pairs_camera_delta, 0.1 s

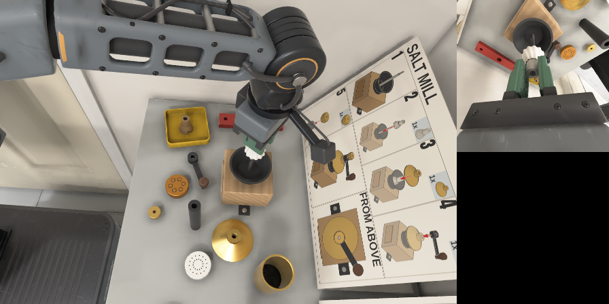R 52 -23 504, -8 49 87, -62 66 -42, 18. Camera 1380, 8 -49 -87

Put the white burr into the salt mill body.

position x=-2 y=+9 z=+17 grip=-18
